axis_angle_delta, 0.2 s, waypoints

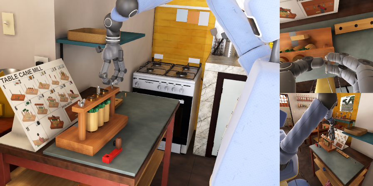R 676 37 207, -1 -1 -100, -1 -100 1, 7, tips 0 -17 159, 15 11 160, -15 12 160. Base. Camera -29 1018 573, 47 -82 -32, -85 -52 6

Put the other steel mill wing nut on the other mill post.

position: 0.1 -0.1 -0.2; gripper: 0.0; thumb: 0.0 0.5 -0.3; index: 0.0 -0.3 -0.1; middle: 0.0 -0.5 -0.2
base: 0.0 0.0 0.0
